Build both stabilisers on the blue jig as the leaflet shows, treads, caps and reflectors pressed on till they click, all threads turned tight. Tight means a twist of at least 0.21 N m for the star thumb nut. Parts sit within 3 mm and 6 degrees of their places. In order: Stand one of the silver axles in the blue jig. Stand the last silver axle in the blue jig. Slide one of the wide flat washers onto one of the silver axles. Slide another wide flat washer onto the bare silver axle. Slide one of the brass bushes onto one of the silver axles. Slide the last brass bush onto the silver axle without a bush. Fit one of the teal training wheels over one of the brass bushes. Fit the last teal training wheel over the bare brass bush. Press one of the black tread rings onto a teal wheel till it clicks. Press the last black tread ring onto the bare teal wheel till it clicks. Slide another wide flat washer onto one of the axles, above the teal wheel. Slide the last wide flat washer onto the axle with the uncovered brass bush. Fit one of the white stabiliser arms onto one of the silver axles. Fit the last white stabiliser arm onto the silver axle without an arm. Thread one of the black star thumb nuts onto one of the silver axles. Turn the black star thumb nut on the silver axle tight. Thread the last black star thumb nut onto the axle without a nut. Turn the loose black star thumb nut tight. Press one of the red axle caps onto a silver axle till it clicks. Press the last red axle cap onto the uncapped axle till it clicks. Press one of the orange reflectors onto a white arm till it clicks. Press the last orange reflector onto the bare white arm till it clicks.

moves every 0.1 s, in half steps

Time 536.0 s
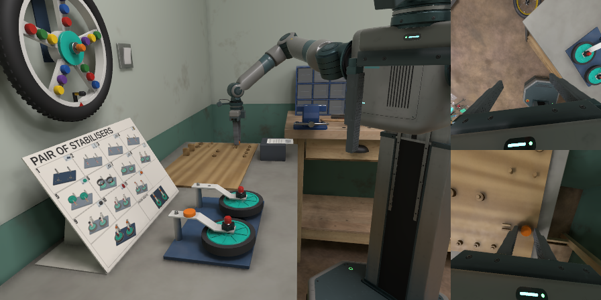C517 R513610622500600500523500597043e582493634 L561541351500600500429500570128e640490323

R501498499500500500460
R501498499500500500460
hold
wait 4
R503474500
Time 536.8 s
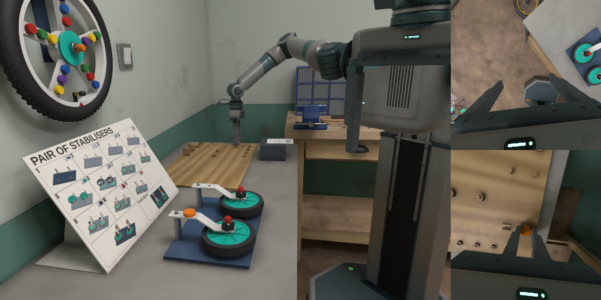C517 R513610622500600500523500597029e582493634 L561541351500600500429500570128e640490323

R501446499
R502408491
R500384476e541468499
R493386439e525474499
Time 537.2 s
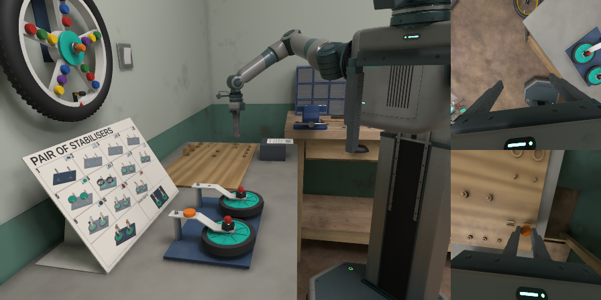C517 R513597621500600500524500597029e587488634 L561541351500600500429500570128e640490323

R487406402
R481440369500500500500
R477466352
R478484345
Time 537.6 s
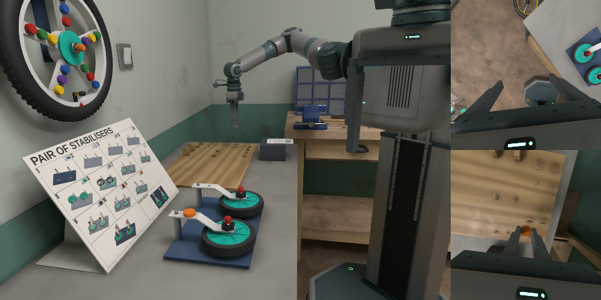C517 R510585602500600501524499597029e583487633 L561541351500600500429500570128e640490323

R478490345e410538489
R479492344e400550485
R477492344e388560477
R477494344e377566467
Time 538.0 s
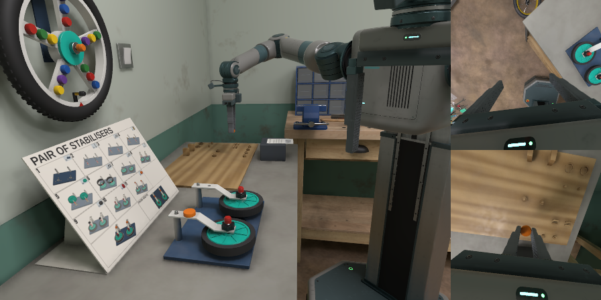C517 R506583578500600501524499597029e566494630 L561541351500600500429500570128e640490323

R477494344e367572453
R477494344
R479494344
R478494345
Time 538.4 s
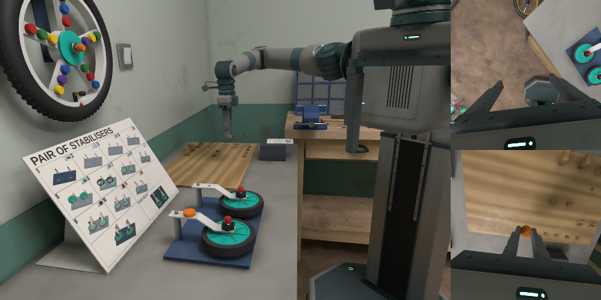C517 R501583548500600501524499597029e543507621 L561541351500600499429500570128e640490323

R478492345e365584396
R478492345e369572382
R477492344e378562373
R477492344e387558363
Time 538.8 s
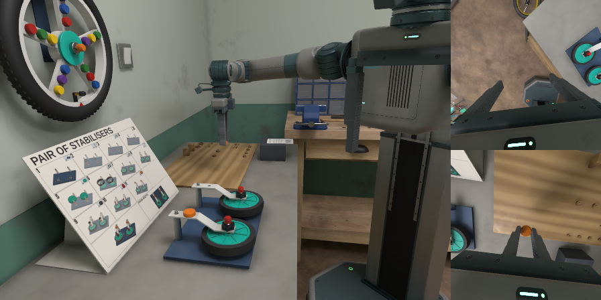C517 R497582522500600501524499597029e521520603 L561541351500600499429500570128e640489323

R478492345
R478492345
R478492345
R478492345
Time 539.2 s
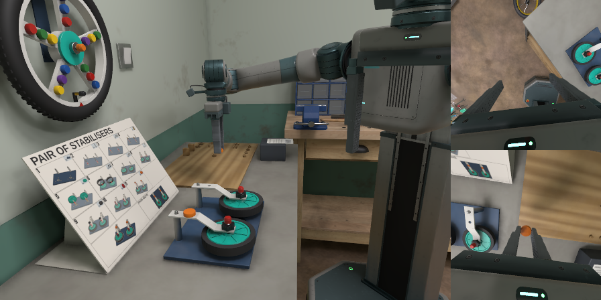C517 R492581495500600501524499597029e504529577 L561541351500600500429500570128e640489323

R478494345e441502350
R478496345e451490351
R478502348e461488352
R480516364
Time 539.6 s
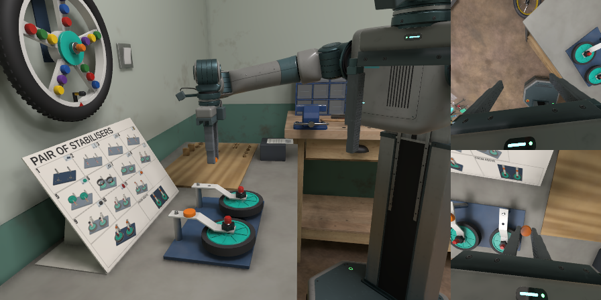C517 R488580468501600501524499597029e495528551 L562541351500600500429500570128e640489323

R483534388
R489544428
R494544465
R498530490
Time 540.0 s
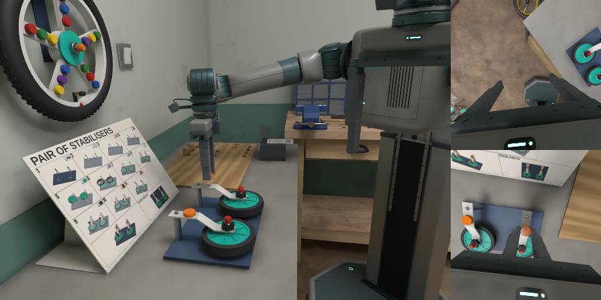C517 R486586453500600501524499597029e494531536 L562541350500600500429500570128e640489323

hold
hold
hold
hold
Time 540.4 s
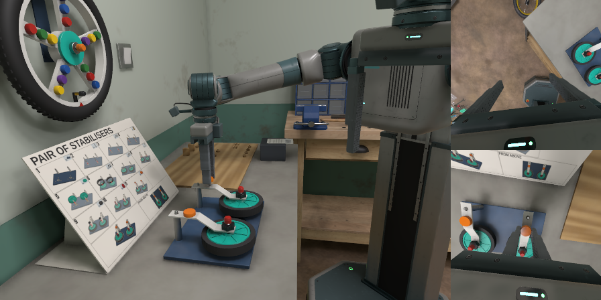C517 R486589453500600500524500597029e494533536 L562541351500600500429500570128e641489323

hold
hold
R502498504
hold
hold
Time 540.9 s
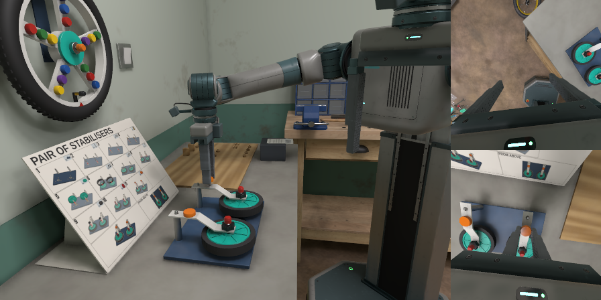C517 R486589453500600500524500597029e494533537 L562541351500600500429500570128e640489323

R500500503
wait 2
R501498501
hold
R503500500
R503504500
R504506501
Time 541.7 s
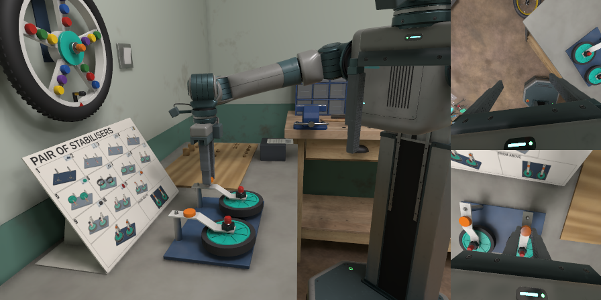C517 R486589453500600500524500597029e494533537 L562541351500600500429500570128e640489323

R503506503
R501506501
R501508501
R501508501
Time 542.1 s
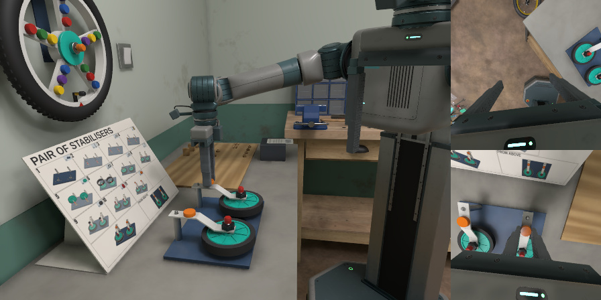C517 R486591453500600500524500597029e494534537 L562541351500600500429500570128e640489323

R501510501
R501508501
R501506501
hold
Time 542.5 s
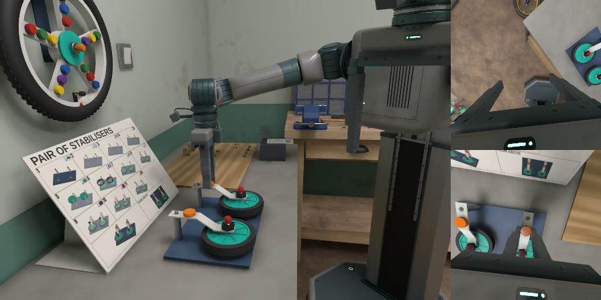C517 R486592453500600500524500597029e494535537 L562541351500600500429500570128e640489323

R501502501
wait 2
R501508501
R501516501
R501522501
R501526501
R501526501
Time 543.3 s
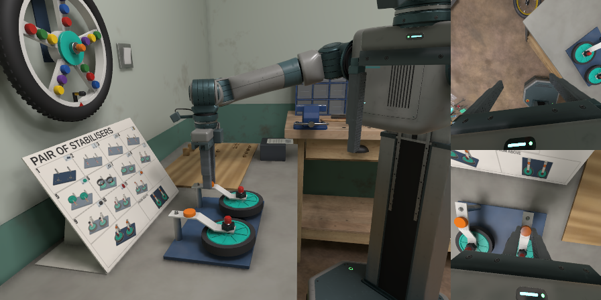C517 R486593453499600500524500597029e495535537 L562541351500600500429500570128e640489323

hold
hold
R501512501
R501500501
R501498501
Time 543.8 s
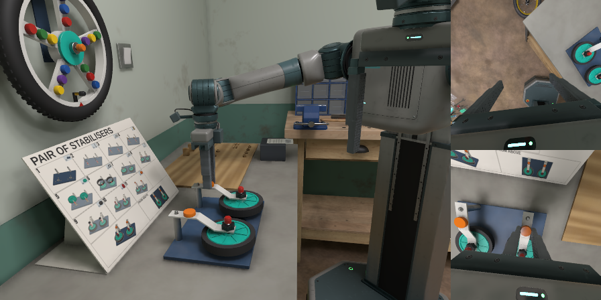C517 R486593453500600501524499597029e495535536 L562541351500600500429500570128e640490323

R501496501499500499514
hold
R503496503499500501500
R503498503
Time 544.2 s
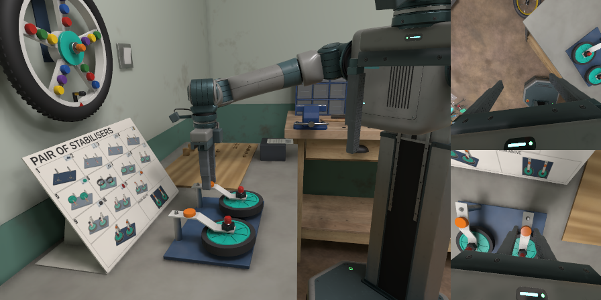C517 R486592453500600500524500597043e494535537 L562541351500600500429500570128e640490323

R501496501
R501480501
R501458501500500500518
R511430499
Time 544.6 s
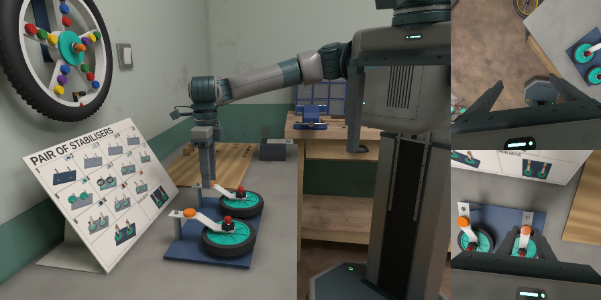C517 R486590453500600500524500597060e494534537 L562541351500600500429500570128e641489323

R522410496e488438489
R539408492e488428486
R549416490e489424485
R548438492e492438490
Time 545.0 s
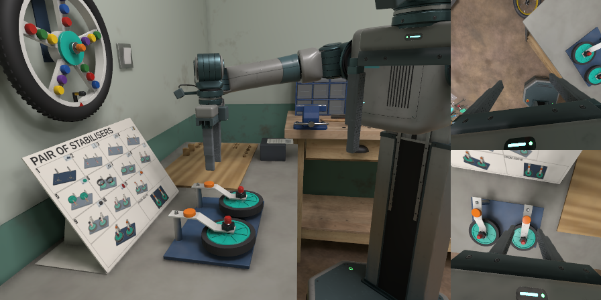C517 R491575452499600500523500597061e492523535 L562541351500600500429500570128e641489323

R535458494e495452488
R521476498e497470494
Re498486496
hold
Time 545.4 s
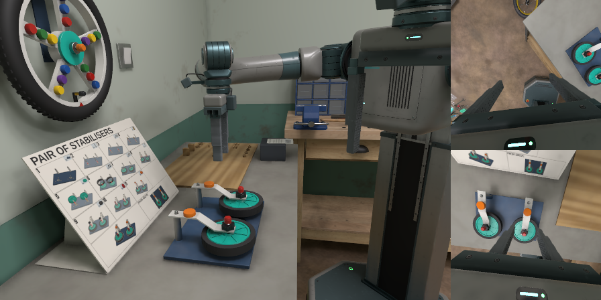C517 R496570451499600500524500597061e492516534 L562541351500600500429500570128e640490323

hold
hold
hold
hold
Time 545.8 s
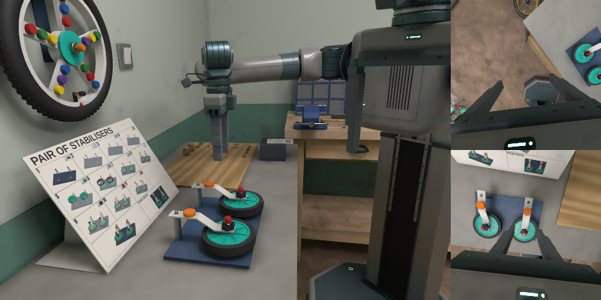C517 R496570451500600500524500597061e492516534 L562541351500600500429500570128e640490323

hold
hold
hold
hold
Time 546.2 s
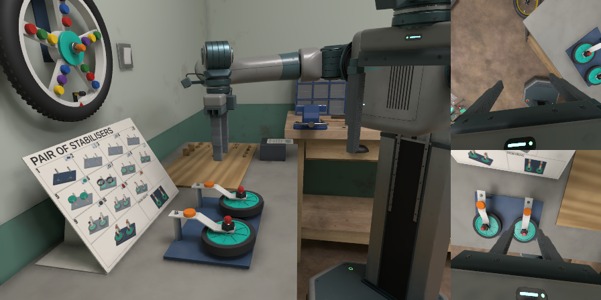C517 R496570451500600500524500597061e492516534 L562541351500600500429500570128e640490323

done
